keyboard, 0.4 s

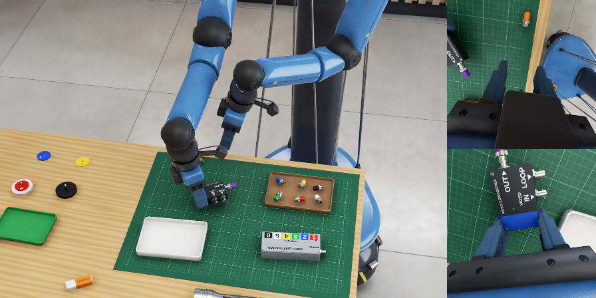R -101 1372 1314, 16 98 5, 31 0 -95, 47. L -24 1312 1461, -25 97 6, 24 0 97, 42. Camera 1413, -2 68 73, 100 3 0

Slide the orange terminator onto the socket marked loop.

R> a64 r40 w22 x10 L> a37 f13 w9
